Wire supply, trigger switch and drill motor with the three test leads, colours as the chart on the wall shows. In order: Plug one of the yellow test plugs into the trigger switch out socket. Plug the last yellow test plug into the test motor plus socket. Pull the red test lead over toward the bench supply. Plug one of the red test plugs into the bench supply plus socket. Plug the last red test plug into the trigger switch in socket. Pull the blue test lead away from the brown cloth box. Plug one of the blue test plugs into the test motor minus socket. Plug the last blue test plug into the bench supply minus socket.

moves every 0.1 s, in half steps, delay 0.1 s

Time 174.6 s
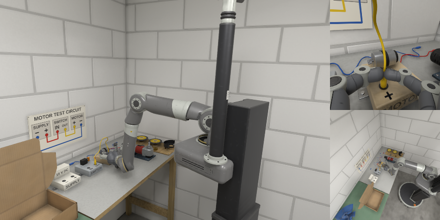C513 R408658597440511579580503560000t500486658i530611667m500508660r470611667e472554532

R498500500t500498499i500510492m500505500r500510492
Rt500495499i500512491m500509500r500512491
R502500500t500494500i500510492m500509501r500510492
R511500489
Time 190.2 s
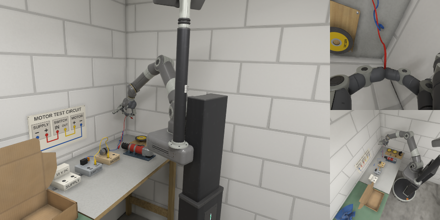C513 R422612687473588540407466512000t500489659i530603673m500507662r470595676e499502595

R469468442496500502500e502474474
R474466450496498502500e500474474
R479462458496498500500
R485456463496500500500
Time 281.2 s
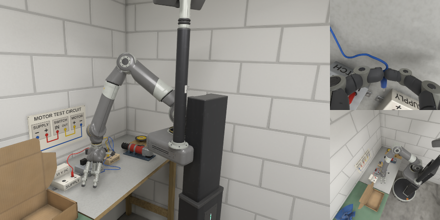C513 R409661537499598521506521402000t500486657i530625657m500508660r470626656e451505542

R510478493534462475500
R509478491532462473500
R509480491532462471500
R510480493530462470500
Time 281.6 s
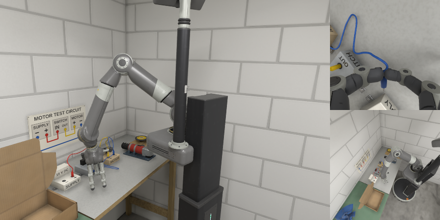C513 R411656536509589544539538416000t500486657i530625657m500508660r470626656e447508531

R510478493526462468500
R508480493526460468500
R506486498524460472500e483526465
R500490500524458476500
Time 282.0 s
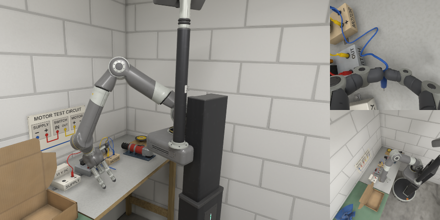C513 R413652535511577563571538441000t500486657i530625657m500508660r470626656e444512523

R494494502524456478500
R490496505525454482500
R487500507523454484500
R485502507523452486500
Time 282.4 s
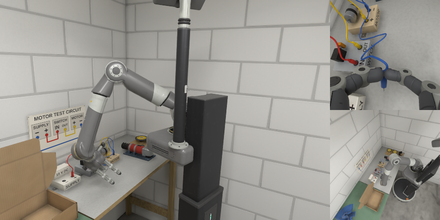C513 R409651537496563577591534477000t500486657i530625657m500508660r470626656e442517514

R487502509525452486500e492524469
R487500509525454484500
R485502509525454484500
R485502509527454486500
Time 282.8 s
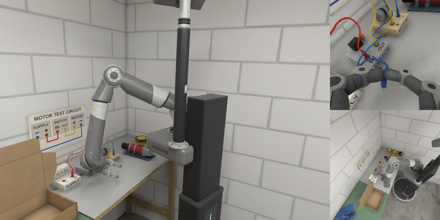C513 R405651539473549583596523518000t500486657i530625657m500508660r470626656e440522507

R485500511529454488500
R485502511529454488500e492530475
R483502509529456490500e492534477
R478498500529458492500e496536468
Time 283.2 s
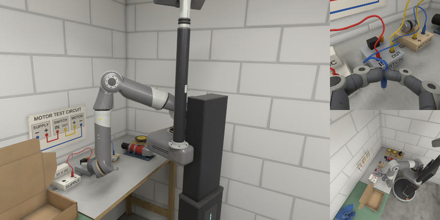C513 R401651541449534579585506553000t500486657i530625657m500508660r470626656e439529501

R473494484530458496500e499536460
R467490462526462504500e502536452
R459486441521466510500
R450482420515472515500
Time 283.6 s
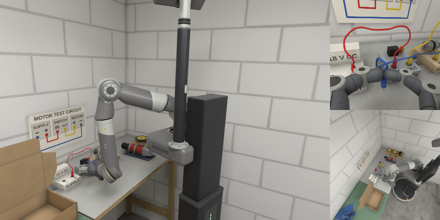C513 R392648530427518566567497575000t500486657i530625657m500508660r470626656e439536491

R445480410512478521500
R442484422508486523500e511536455
R441490442504490522500
R442500474501494516500
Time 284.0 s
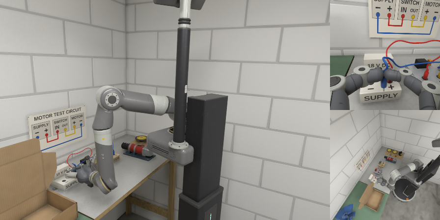C513 R378645515419503559559503581000t500486657i530625657m500508660r470626656e442544481

R444508498501496510500
R451512516
R462514525
R474510522
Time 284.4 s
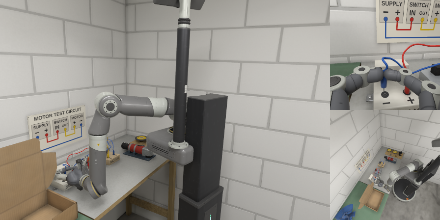C513 R368647518419500558558504581000t500486657i530625657m500508660r470626656e439550483

R483506513
R493502509498500500500
hold
hold
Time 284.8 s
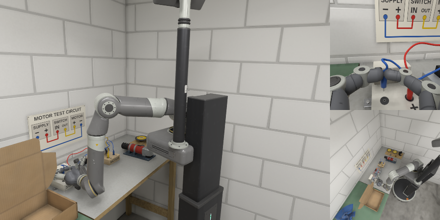C513 R367648519419500558558505581000t500486657i530625657m500508660r470626656e439550485

hold
R504508498500500498500
R506516498498498496500
R506518498
R506516500498500498500
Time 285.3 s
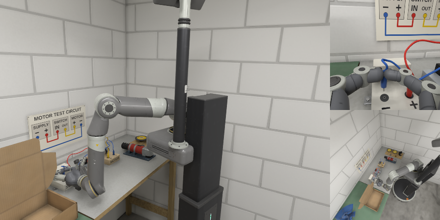C513 R367650519418502558558505582000t500486657i530625657m500508660r470626656e438552485

R502516502e495510508
R498514504
R494512504
R496510502
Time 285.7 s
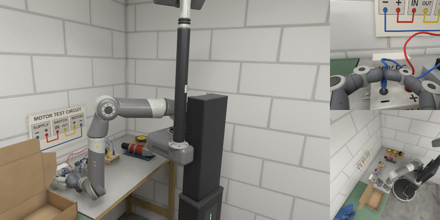C513 R367654519418503558558505581000t500486657i530625657m500508660r470626656e437554486

R500510502
R502508500
hold
R500502500
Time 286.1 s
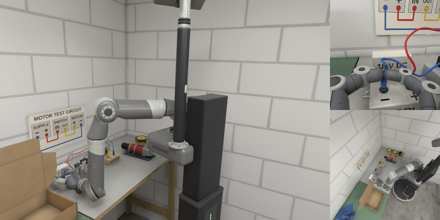C513 R367655519418503558558505581000t500485657i530625657m500508660r470626656e437556486

R500502500
hold
hold
R500508500
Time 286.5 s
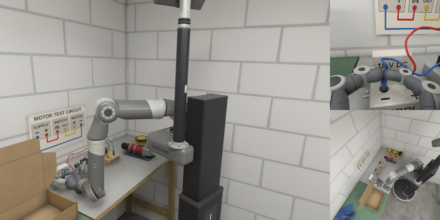C513 R367656519418503558558505581000t500485657i530625657m500508660r470626656e437556486

R500516500
R502518500
R502520500500500498500
R502522500i500502498
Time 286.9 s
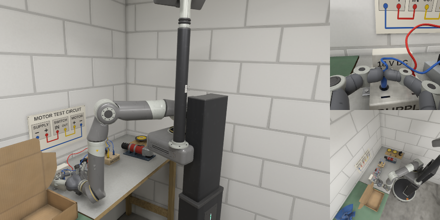C513 R367658520418503558558505581000t500486657i530625657m500508660r470626656e437559486

R502520500
R502522498
hold
hold
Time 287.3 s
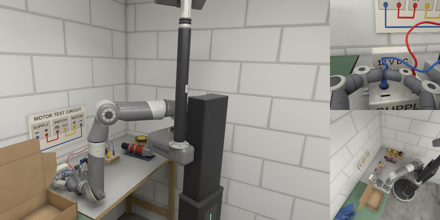C513 R367658520418503558558505581000t500486657i530625657m500508660r470626656e437559486

R502512500
R502504500
R502500498
R502496498
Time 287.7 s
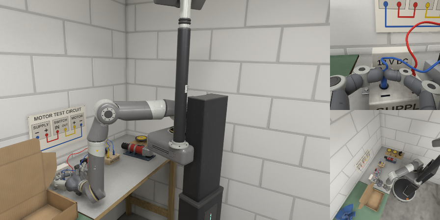C513 R367658520418504558558505581000t500486657i530625657m500508660r470626656e437558486

hold
hold
R500500498t500498501i500500499m500506500r500499501
Rt500494501m500511500
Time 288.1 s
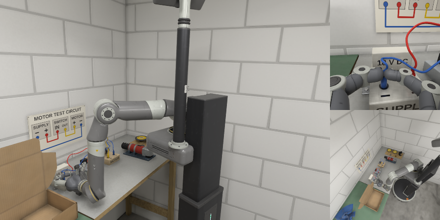C513 R367658519418504558558505581000t500486657i530625657m500509660r470626656e437558486

Rt500493501i500501499m500513500
R502502500t500493501i500504496m500511500
R513500493t500498500m500503500
R527496484i500504496m500498500
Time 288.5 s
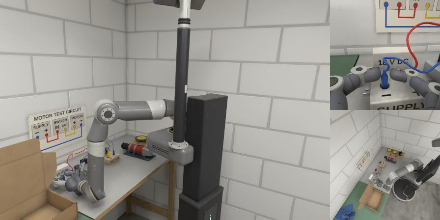C513 R367658519418504558558505581018t500479658i530622659m500521660r470625656e438558485

R538492473
R544488469i500504496m500497500e514486475
R542482471e514484477
R536482475e516484475
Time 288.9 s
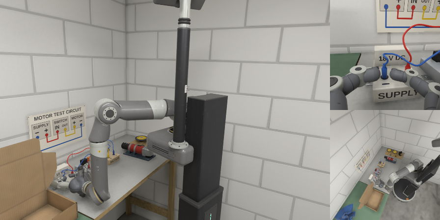C513 R376656513418504557558505582015t500480658i530622659m500518660r470625656e441554479

R527486482e511490483
R517490489e507492489
R508496495
hold
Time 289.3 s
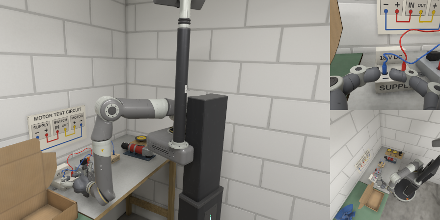C513 R381653509418504558558505582015t500480658i530622659m500517660r470625656e443552477

hold
hold
R524496504498500496500t500491500m500509500
R549490508495500492500t500487501m500513500
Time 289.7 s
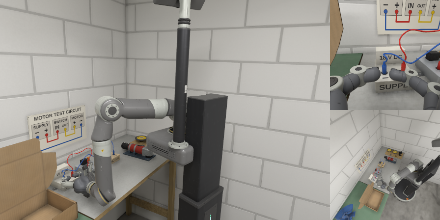C513 R385653510419506558558504581021t500477658i530622659m500521660r470625657e443551476

R551478510489500485500
R541470511484500477500
R529462512482502469500t500497500e498388576
R521454510477502464500t500499499e504370606
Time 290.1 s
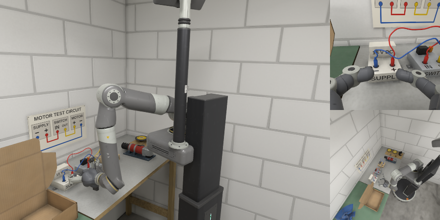C513 R393646512422529556559503581040t500468658i530622659m500530660r470625657e444532485

R515448509475500462500
R511448509473500460500
R509448509473500458500
R509446509473498458500
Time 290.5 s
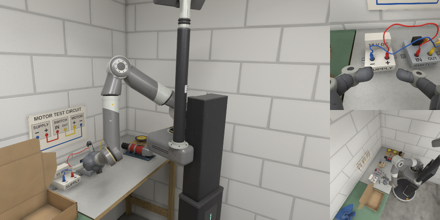C513 R396636513436561547560501580040t500467658i530622659m500530660r470625657e452504510

R509448507473498460500
R508454505473498462500
R504458504475498466500
R502462504480498469500
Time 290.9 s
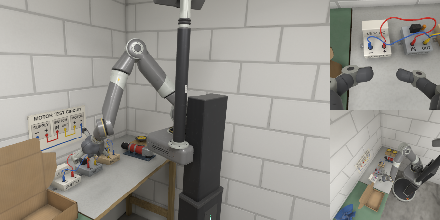C513 R399627514452581534559500581040t500467658i530622659m500530660r470625657e468487526

R500468504482498473500
R500476502484498481500
R498486502489500489500
R498494502
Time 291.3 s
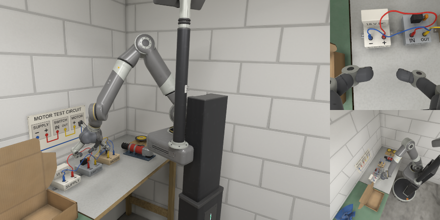C513 R400622515465590525558500581040t500467658i530622659m500530660r470625657e474483533

hold
R500500500
hold
hold
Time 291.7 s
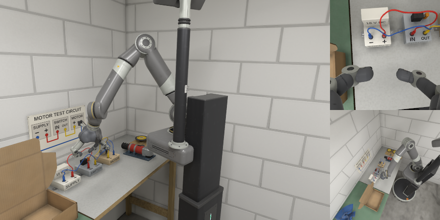C513 R400622515465590524558500581040t500467658i530622659m500530660r470625657e474483534

hold
hold
hold
hold
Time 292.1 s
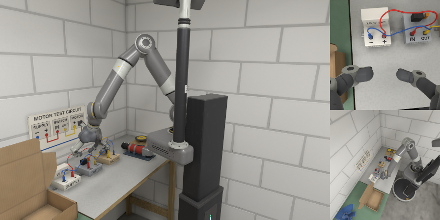C513 R400622515465590524558500581040t500467658i530622659m500530660r470625657e474483534

hold
hold
hold
hold
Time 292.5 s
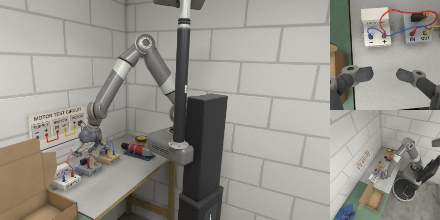C513 R400622515465590524558500581040t500467658i530622659m500530660r470625657e474483534

done
